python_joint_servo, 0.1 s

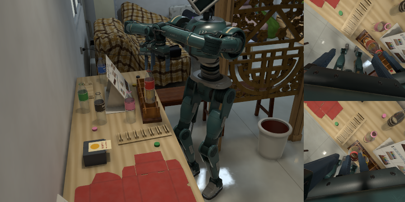R joints 97 37 -83 119 -93 86 50, 418 -74 339, 25 16 -96, 54 -84 0, 23. L joints 105 20 -86 97 105 -97 79, 413 25 380, 0 0 -100, 0 -100 0, 110. Torso joints 472. Base. Camera 1344 1170 971, -53 -70 -48, -78 62 -4
right.servo_j([1.687, 0.642, -1.454, 2.070, -1.630, 1.500, 0.873])
right.gripper.move(0.023)
left.servo_j([1.833, 0.341, -1.499, 1.698, 1.838, -1.692, 1.382])
left.gripper.move(0.110)
torso.move(0.472)
base.move(0.000, 0.000, 0.000)

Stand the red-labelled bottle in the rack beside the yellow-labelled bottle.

right.servo_j([1.662, 0.645, -1.472, 2.080, -1.665, 1.481, 0.884])
right.gripper.move(0.018)
left.servo_j([1.833, 0.340, -1.500, 1.696, 1.838, -1.694, 1.383])
